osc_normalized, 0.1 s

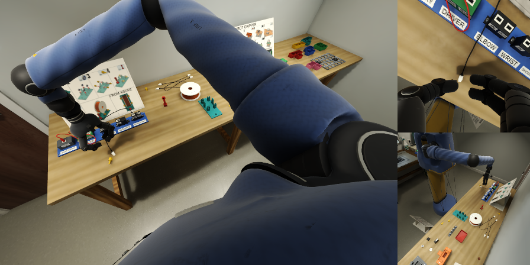R 681 176 935, -4 -3 -100, 48 -88 1, 20, tips 0 -22 158, 15 21 160, -15 21 160. Base. Camera 121 -36 1560, 50 -29 -82, -50 -87 0

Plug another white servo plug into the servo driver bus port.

[-0.005, 0.003, -0.033, -0.002, 0.005, -0.054, 0.73, 0.000, 0.000, 0.000, 0.000, 0.000, 0.000, 0.000, 0.000, 0.000, 0.000, 0.000, 0.000]
